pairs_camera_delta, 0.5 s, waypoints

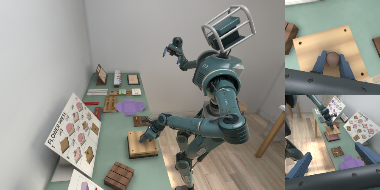R 216 -275 1126, -34 81 -48, -89 -43 -11, 110. L 0 250 858, -56 61 57, 35 -45 82, 31. Base. Camera 754, 5 -86 -51

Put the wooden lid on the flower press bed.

R: position x=+0 y=+0 z=+0 | L: position x=-2 y=-2 z=+36 rotation rx=+0.0 ry=+0.0 rz=+0.1 grip=-31 | base forward=+0 left=+0 turn_left=+0.0
